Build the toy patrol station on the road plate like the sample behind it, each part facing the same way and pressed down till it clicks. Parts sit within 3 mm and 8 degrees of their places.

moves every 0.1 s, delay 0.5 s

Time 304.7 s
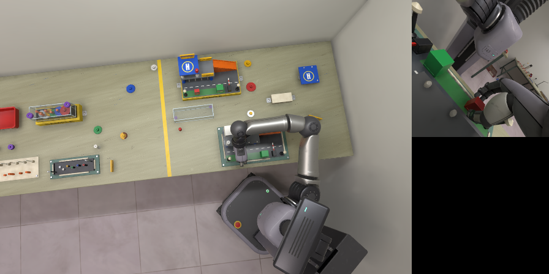C581 R537819279502600498514497401025t512520604i519558605m504558605r492533553e603779306

R465449504501517501500t500498500i500502500m500501500e476480492
R467459503501516501500
R473472502501513501500
R483485501501508501500
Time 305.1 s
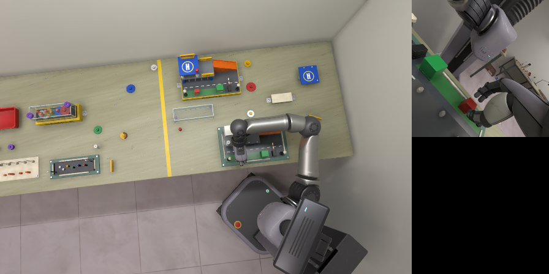C581 R535811280502600498511498401026t512520604i520558605m505559605r492533555e601776306

hold
hold
hold
hold
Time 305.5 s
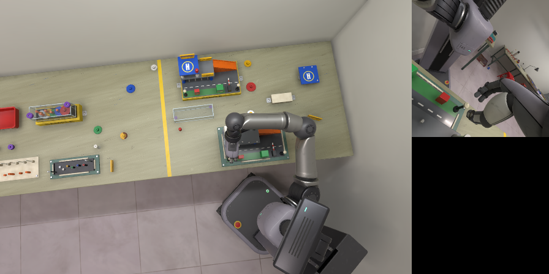C581 R523792282501600499490499401028t512519604i520560605m505560605r492533555e591767302

B502501500
B507506500
B514513500
B521519500
